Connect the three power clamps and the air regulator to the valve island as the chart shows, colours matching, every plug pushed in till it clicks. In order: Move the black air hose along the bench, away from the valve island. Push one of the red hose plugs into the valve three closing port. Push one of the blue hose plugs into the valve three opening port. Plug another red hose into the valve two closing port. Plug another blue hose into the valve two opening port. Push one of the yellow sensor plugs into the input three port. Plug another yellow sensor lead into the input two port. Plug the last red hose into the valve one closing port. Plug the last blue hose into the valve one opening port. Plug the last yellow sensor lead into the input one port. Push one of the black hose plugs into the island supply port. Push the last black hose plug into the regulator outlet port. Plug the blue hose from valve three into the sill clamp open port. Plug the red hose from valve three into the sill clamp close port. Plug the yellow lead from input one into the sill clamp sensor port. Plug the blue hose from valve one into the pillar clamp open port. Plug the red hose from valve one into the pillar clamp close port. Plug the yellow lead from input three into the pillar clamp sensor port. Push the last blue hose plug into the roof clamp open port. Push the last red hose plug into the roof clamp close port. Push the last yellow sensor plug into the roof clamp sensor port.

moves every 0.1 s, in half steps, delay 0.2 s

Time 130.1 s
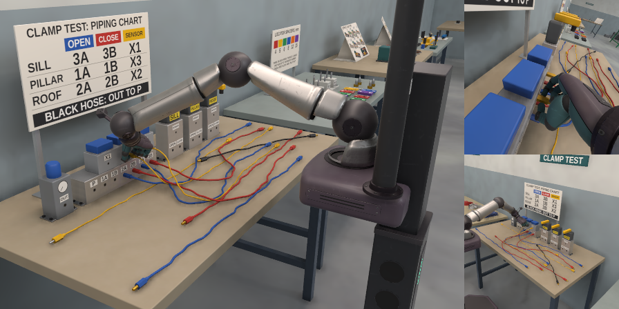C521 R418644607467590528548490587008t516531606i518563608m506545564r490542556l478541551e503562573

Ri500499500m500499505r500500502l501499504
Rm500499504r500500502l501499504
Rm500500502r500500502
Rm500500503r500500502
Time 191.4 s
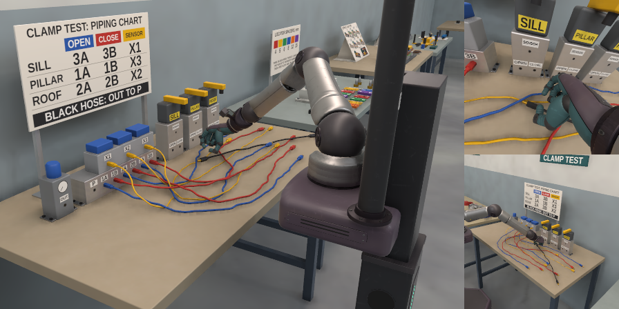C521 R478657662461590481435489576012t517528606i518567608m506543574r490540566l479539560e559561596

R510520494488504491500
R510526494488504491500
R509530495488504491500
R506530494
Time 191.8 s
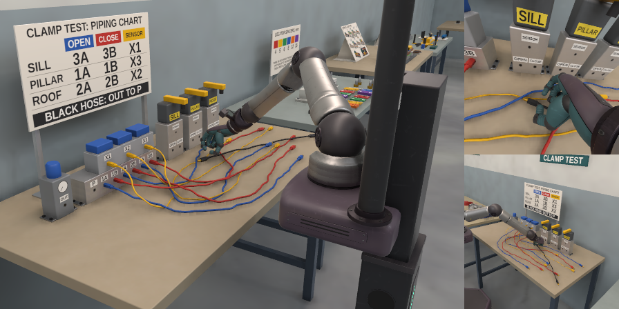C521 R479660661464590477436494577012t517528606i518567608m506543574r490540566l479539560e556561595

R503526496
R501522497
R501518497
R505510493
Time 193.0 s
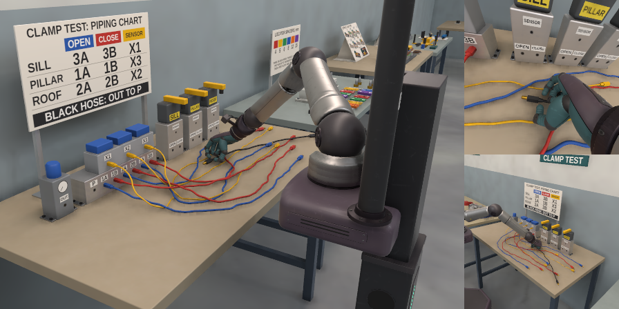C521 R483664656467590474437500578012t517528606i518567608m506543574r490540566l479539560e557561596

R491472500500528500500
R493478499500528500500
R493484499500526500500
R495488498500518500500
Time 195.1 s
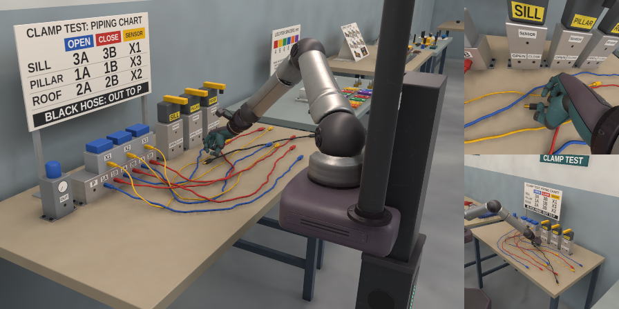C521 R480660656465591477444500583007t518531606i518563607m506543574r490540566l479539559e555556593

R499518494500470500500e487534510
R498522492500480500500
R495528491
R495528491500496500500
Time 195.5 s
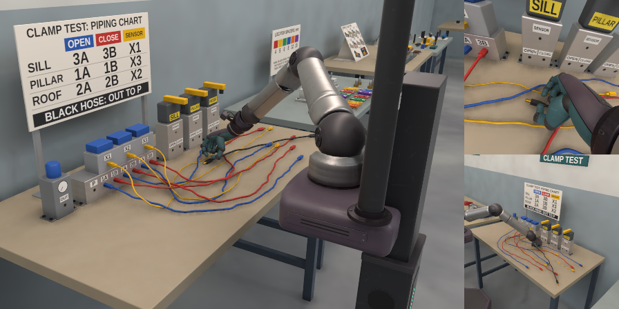C521 R480663655471591470428500570008t518530606i518564608m506543575r490540566l479539559e554562595

R495522491
R497512495
Ri499501500
hold
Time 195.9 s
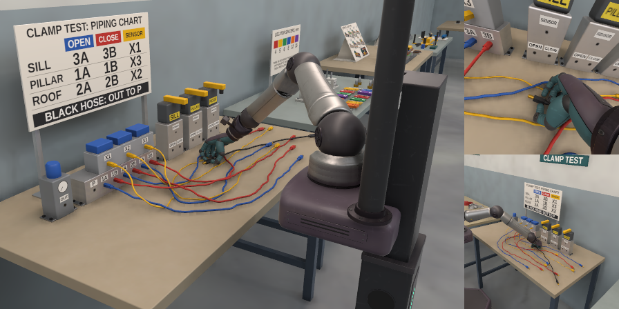C521 R479667654472591468425500566008t518530606i518564608m506543575r490540566l479539559e553566596

Rt499500501i499501501m501501500
hold
Ri499502501
Rt499504501i500496501
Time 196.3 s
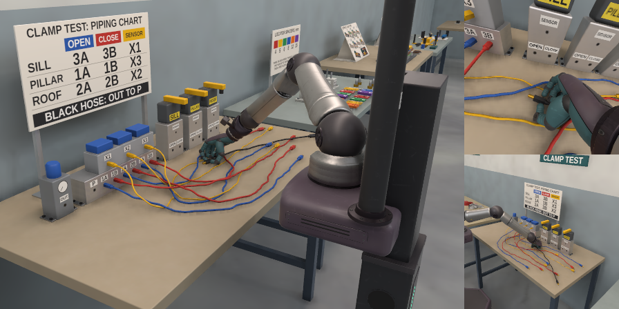C521 R479667654472591469425500566008t518530606i518563607m506544574r490540566l479539559e553566597

Rt500504501m499500500
Ri501495500
Rt500498500i501495500
Rt500503498i501495498m500500499
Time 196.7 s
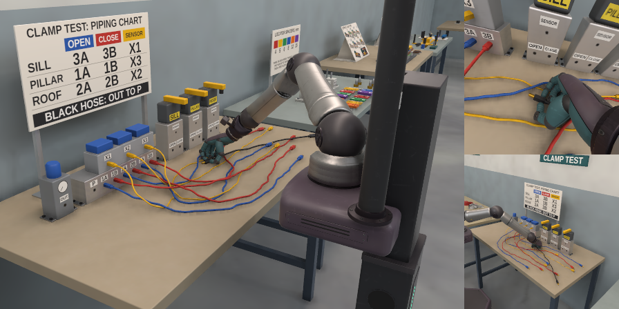C521 R479667655472591469425499566005t518533606i518561608m506544574r490540566l479539559e553566597

Rt501511494i502489493m500500497r500500497l500500498
Rt501519490i503483489l501500497
Rt502519490i504483489m500500497r500500497
Ri503484491m500500497r500500497l501501497
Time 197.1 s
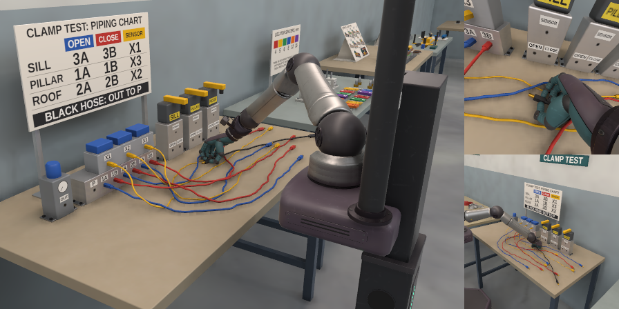C521 R479667655472591469425499566003t518533605i519559607m506544573r490540565l479539559e553566597

Rm500500497r500500497
Rm500500497r500500497l500500498
Rt502518490i503483491m500500497r500500497l500500498
hold
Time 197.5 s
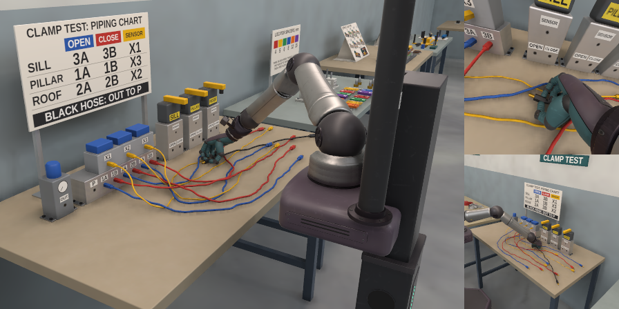C521 R479667654472591469425499566001t518535605i519558606m506544568r490540561l479540555e553566597

Rm500500497r500501498l500501498
hold
R502504495
R502496495t502517490m500501498r499501498l500501499
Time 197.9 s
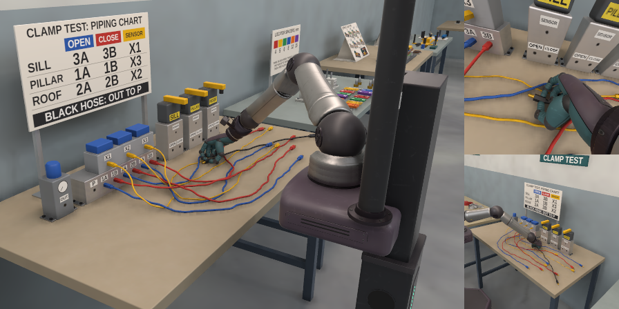C521 R479667654472591469425500566001t518535605i520558606m506544565r491541558l479540553e553566597

R501484493i502484491
R500462491498500501500r499501499l500501499
R497438486499504503500t502516491i502484492r500502499
R492418473497512504500t501512494i501488495
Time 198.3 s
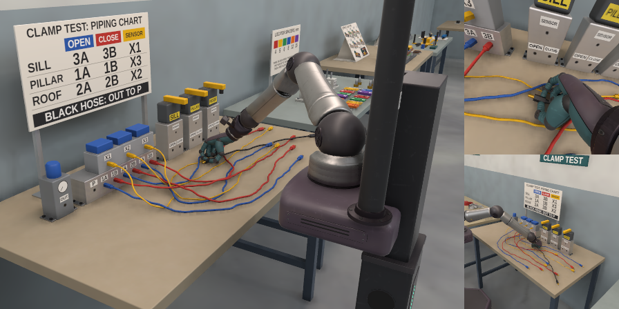C521 R479666654472591468425500566002t518535606i520558607m506545563r490542556l478542551e553565596

R483408454496522505500t501507497i501493497m500500499l500500499
R474406437492532507500t501508496
R468406422493538508500
R463410413492542509500t502511494i501491495m500500501
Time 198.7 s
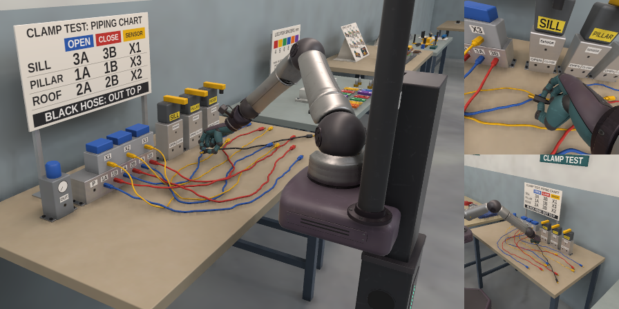C521 R477654650468589469430500572003t517534607i519558607m506545562r490543556l478542551e554555593

R462410409492544509500t502512493i501489494l500500501
R461412407492546509500t503514492i502488493
R459416403493546508500t503516491i503487493
R456430396495544507500t503517490i501485491l501500500
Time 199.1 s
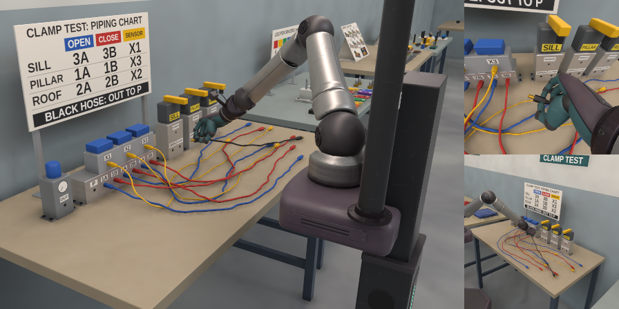C521 R470639636456586474450500586002t517534606i519558607m506545563r490543556l478542551e557538584

R450450386496540505500
R446472379497536502500
R442490377498534501500e469494490
R441500375499532498500e448502493
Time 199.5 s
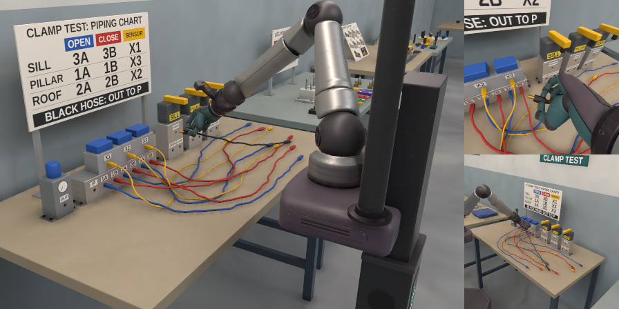C521 R462628620447583484473501596002t517535606i520558607m506545563r490543556l478542551e560528576

R441504375499532498500
R441506375499532498500t503515492i501487492
R440506373500532500500t504515492i501486492
R440508373500530500500t504514493i501488493e394516479
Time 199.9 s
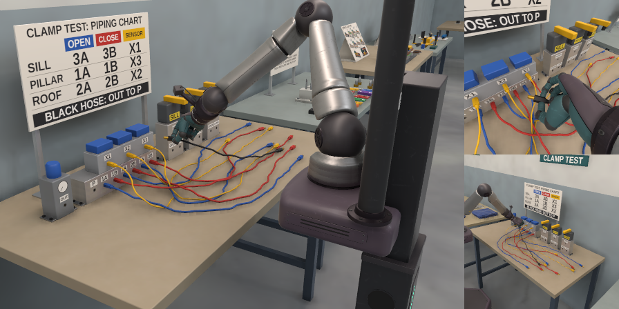C521 R454628603446584492489502599002t516535606i520558607m506545563r490543556l478542551e554528574

R440506373501530497500t503512494i500489494m500500499e390522475
R441508375501530497500t503508496i500493497e384530469
R441506375501532497500e381534459
R440508373499532498500e380540453
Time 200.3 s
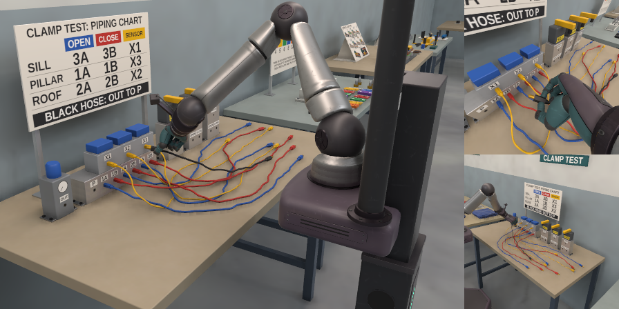C521 R442629580446584503509502600002t517534606i518558607m506545562r490543556l478542551e537529571

R440510378499532498500i501493497e380548446
R435522385498532497500m500500501e377562441
R432540408498532492500
R431568451496530489500
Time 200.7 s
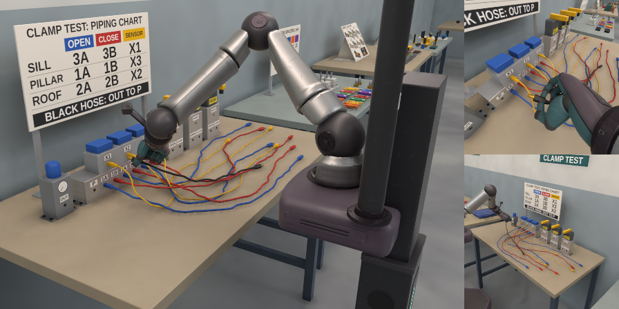C521 R432631561448584512526502596003t518534606i518558608m506545562r490543556l478542551e518535564

R434588496494526485500
R440598532493522483500t502510495i502492496
R442594548492518486500t502511494i502491495
R448582559493512488500t502513493i502489494
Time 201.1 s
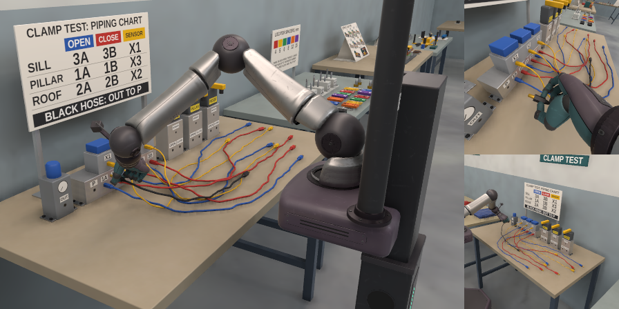C521 R422640552455587518541502591003t518534606i518558608m506545563r490543556l478542551e500549556

R453566559494508490500t502515492i502487493
R462550558t502516491i502486492
R467534548497502495500t503517490i503485491
R478522538t503517491i503486492
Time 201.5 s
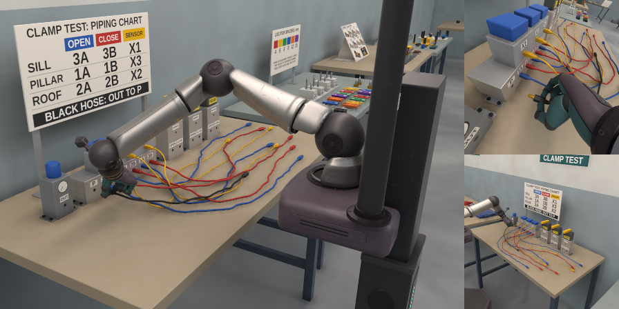C521 R412656562465592518549502587002t517534606i518557607m506545563r490543556l478542551e491564554

R486512524499500498500t503512494i501490495m500500499
R494506515t502508496i501494497
hold
hold
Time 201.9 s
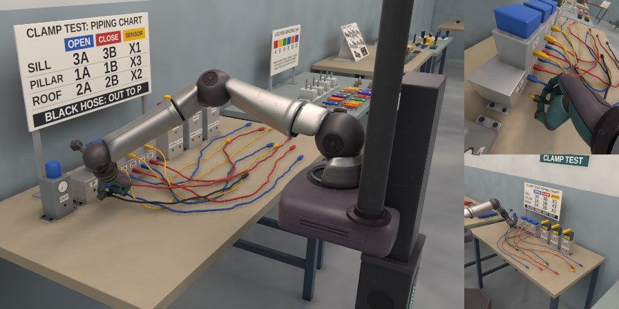C521 R408660568467593517549502587002t518534606i519557607m506545562r490543556l478542551e489571554

R503498501
hold
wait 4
R504498503
hold
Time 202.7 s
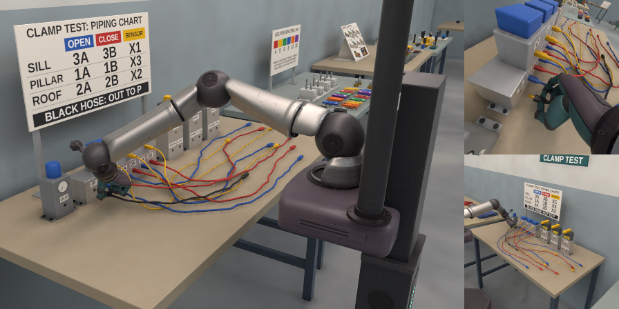C521 R408660568467593517549502587003t518534606i519558608m506545562r490543556l478542551e489571554

hold
R504498503
hold
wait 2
R501498502
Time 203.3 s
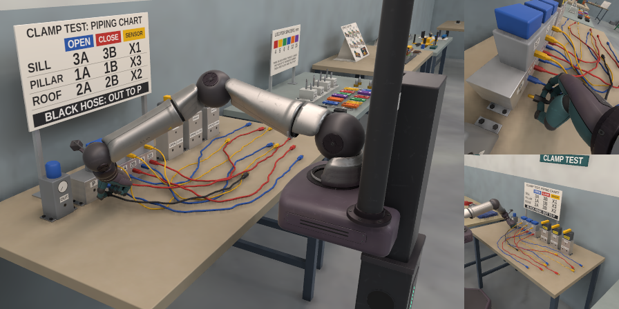C521 R408660568467593517549502587003t518534606i519558608m506545562r490543556l478542551e489571554

R497498504500502500500
R491498505499506498500
R486496508499508498500
R484496509
R484496509
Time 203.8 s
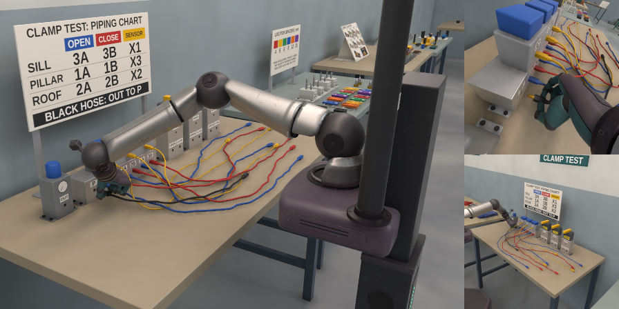C521 R407660569467593517550501586003t518534606i519558608m506545562r490543556l478542551e489572553

R487498510
R489498509
R492498507
R494498506
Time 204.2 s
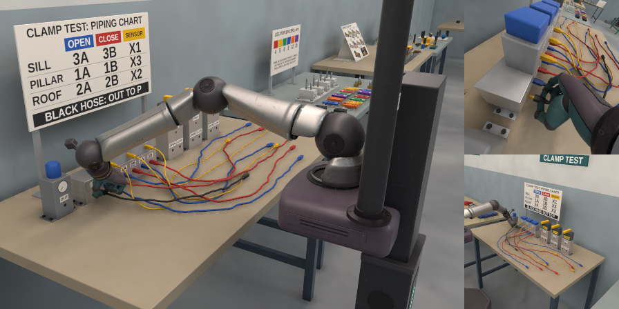C521 R404660571468593518553501585003t518534606i519558608m506545562r490543556l478542551e487575551

R496498505
R496498505
R496498505i501492496m500500501
Rt502510495i501490495
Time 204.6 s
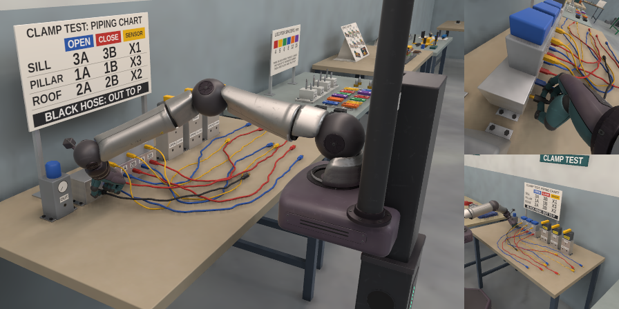C521 R403660571468593518553501585002t518534606i519558608m506545562r490543556l478542551e486576550

Rt503512494i502489494
Rt503514493i502488493
Rt503515492i502486492
Rt504517491i503485491
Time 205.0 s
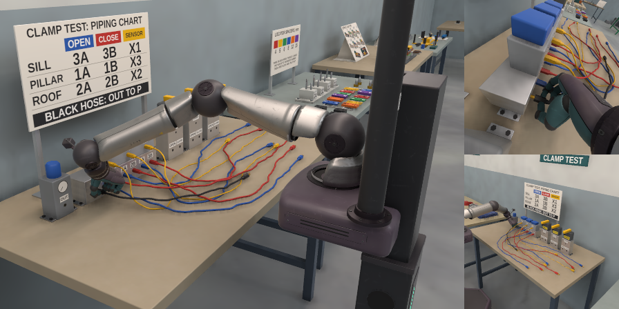C521 R402660571468593518553501585002t517534606i519558607m506545563r490543556l478542551e486577550

hold
hold
hold
R499496503t504519489i504483489
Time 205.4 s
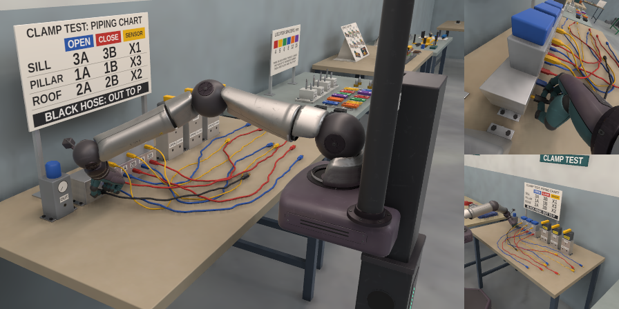C521 R402660571468593518552501585002t517535606i518558607m506545563r490543556l478542551e486577550

R496496505502500499500t504522486i504480487
R491494505504500500500i505480487
R488494507509500500500
R488494507512500498500
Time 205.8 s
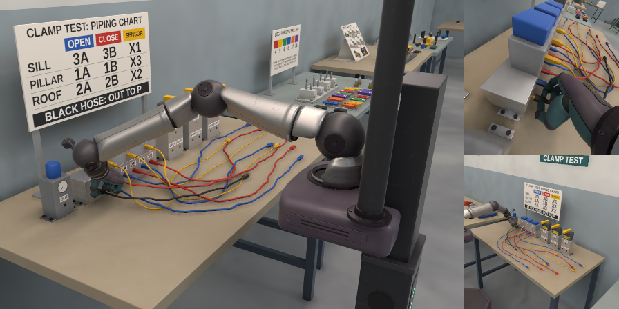C521 R402660571469593518552501585001t517535606i519558607m506545563r490543556l478542551e486577550

R486494508515500498500
R486492508517500497500
R486492508517500497500
R485492506517498497500
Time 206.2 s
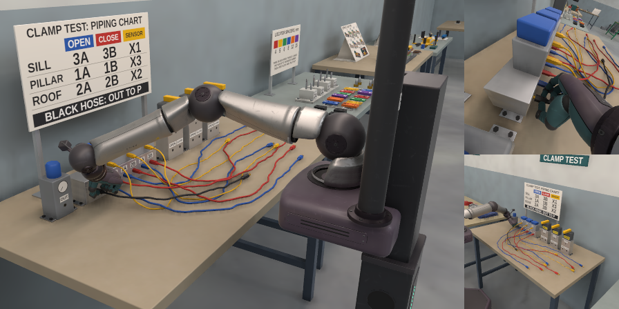C521 R401660572470592524553495585001t516536605i518559607m506545563r490543556l478542551e484579546

R485494506517498497500
R485496506515498498500
R486496508513498499500t506521487i505478485
R488496507509498500500
